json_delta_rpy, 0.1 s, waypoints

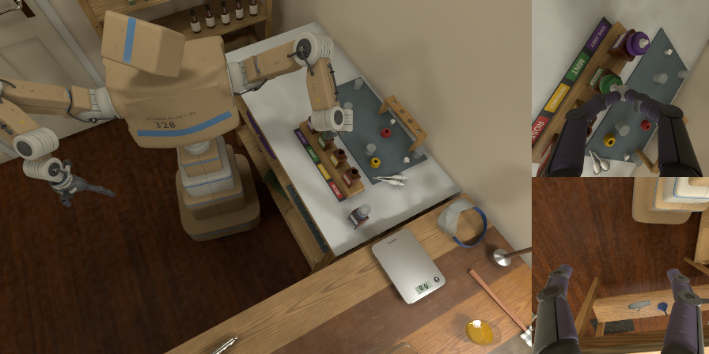R 301 -363 185, 0 0 -100, 0 100 0, 126, tips 0 -74 146, 0 74 147. L 234 537 181, -46 17 -87, -69 56 47, 4, tips 0 14 145, 0 -7 143. Base. Camera 823 144 1145, -42 10 -90, 25 97 -1

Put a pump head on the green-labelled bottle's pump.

{"right": {"position": {"x": -0.2, "y": -0.1, "z": -0.1}, "rotation": {"roll": 0.0, "pitch": -0.1, "yaw": 0.0}}, "left": {"position": {"x": 0.4, "y": -0.3, "z": -10.4}, "rotation": {"roll": -0.2, "pitch": -0.2, "yaw": 0.2}, "grip": 0.00, "thumb": {"thumb_x": 0.0, "thumb_y": -23.7, "thumb_z": -12.9}, "index": {"index_x": 0.0, "index_y": 28.9, "index_z": -18.7}}, "base": {"forward": 0.1, "left": 0.1, "turn_left": 0.0}}
